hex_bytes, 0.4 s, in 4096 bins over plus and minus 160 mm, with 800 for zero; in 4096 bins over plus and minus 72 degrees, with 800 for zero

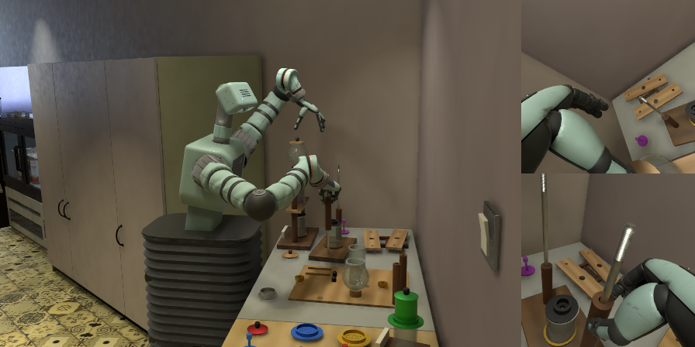R 225 481 1873, -8 87 49, 98 -2 18, 9, tips 13 24 104, 13 53 105, 6 38 53. L 176 245 2068, -11 99 0, -99 -11 -5, 81, tips 13 10 103, 18 -89 104, 3 -90 105. Base. Camera 697, -1 20 98, 100 3 0

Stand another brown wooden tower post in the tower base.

6647EAAD9800800800FFF800800800800800800800800800800800800800800800000800800800800800800800800800800800800
